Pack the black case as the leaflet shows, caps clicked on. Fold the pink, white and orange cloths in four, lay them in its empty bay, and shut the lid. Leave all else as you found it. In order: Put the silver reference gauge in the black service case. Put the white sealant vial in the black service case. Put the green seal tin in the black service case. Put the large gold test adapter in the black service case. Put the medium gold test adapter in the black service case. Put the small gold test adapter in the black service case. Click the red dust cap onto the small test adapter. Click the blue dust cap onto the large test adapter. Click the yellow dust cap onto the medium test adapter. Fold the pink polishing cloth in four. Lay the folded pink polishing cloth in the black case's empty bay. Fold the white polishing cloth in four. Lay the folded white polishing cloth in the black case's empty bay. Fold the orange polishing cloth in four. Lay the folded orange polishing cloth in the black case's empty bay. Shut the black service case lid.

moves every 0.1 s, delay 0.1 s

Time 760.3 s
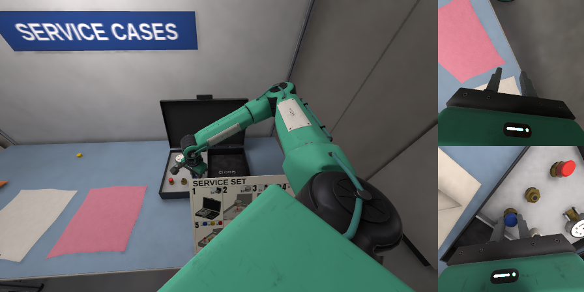C543 R471651353500600500417500555027e554559374 L352617266500600501446501416040e352542174 E460543

hold
hold
hold
hold
hold
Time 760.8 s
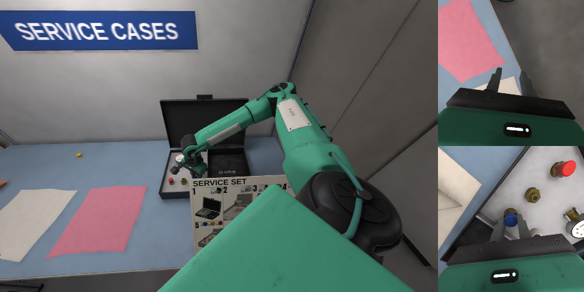C543 R472651352500600499417500555027e555559373 L352617266501600500446501416040e352542174 E460543

hold
hold
R501498499
R501496499
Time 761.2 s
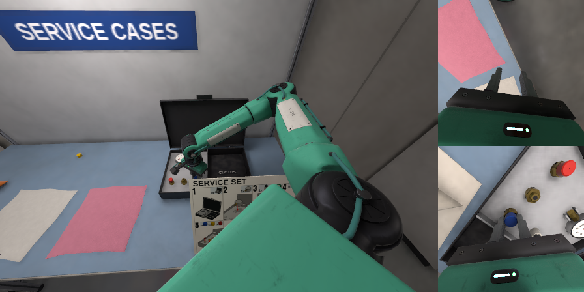C543 R472651352500600500417500555027e555559373 L352617266500600500446501416040e352542174 E460543

R500495500
hold
R501497500
R501498499
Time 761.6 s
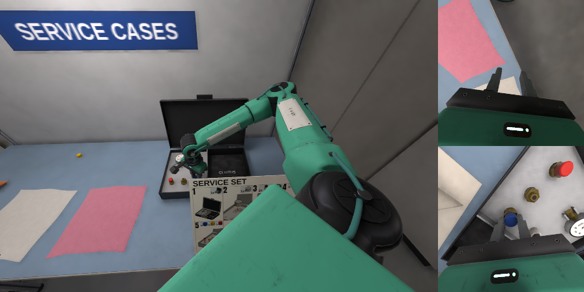C543 R471650352500600500417500555027e555558373 L352617266500600500446501416040e352542174 E460543

hold
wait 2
R501500499
R501502499
R501502500
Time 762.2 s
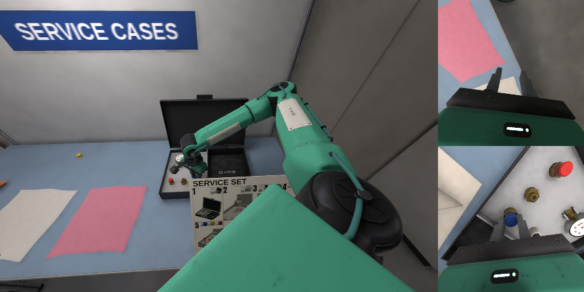C543 R471650352500600500417500555027e555559373 L352617266500600500446501416040e352542174 E460543

R501502500
R501502499
R501503499
R501504500
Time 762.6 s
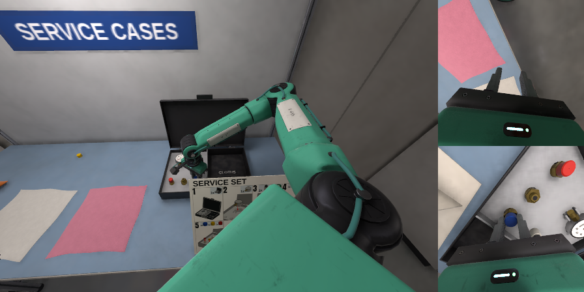C543 R471651352500600500417500555027e554559373 L352617266500600501446501416040e352542174 E460543

R501499500
hold
hold
hold
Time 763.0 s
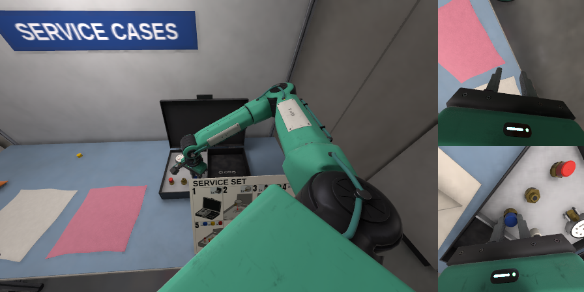C543 R471651352500600500417500555027e555559373 L352617266501600500446501416040e352542174 E460543

hold
hold
R501499500501500500514
R501499500501500500513
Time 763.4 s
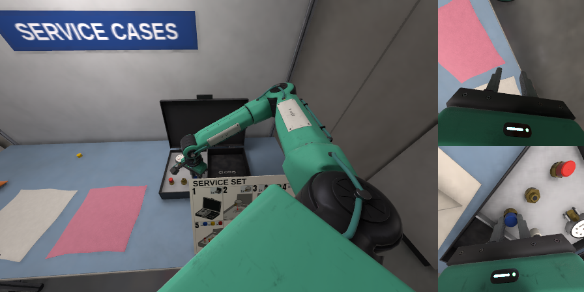C543 R471651352500600500417500555027e555559373 L352617266500600500446501416040e352542174 E460543

R501500499
hold
R501499499
hold
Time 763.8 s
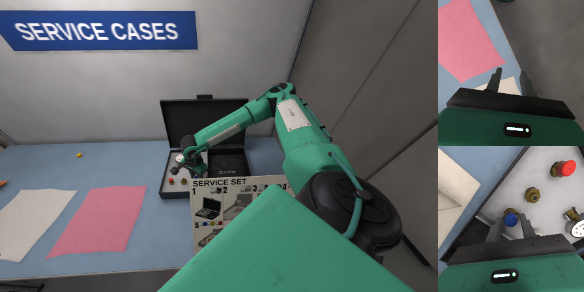C543 R472651352500600501417500555040e554559373 L352617266500600500446501416040e352542174 E460543

hold
R501495499 L499500498
R501488499 L496501497500499500500
R501478500 L491503495500497500500
R501468500 L487505492500496500500
